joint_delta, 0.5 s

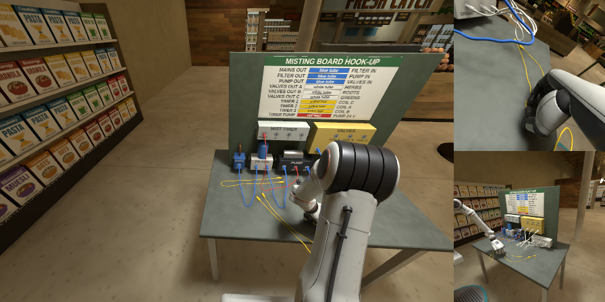R joints 17 30 122 -83 44 135, 516 -272 781, 14 -3 -99, -15 -99 0, 0, tips 24 50 155, 26 81 157, 9 61 105, -14 57 94, -30 55 85. Torso joints 502. Base. Camera 29 159 1584, 81 3 -59, 4 -100 0

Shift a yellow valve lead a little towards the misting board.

R501503500497498505501t501507500i501491499m500500500r500500500l500500500
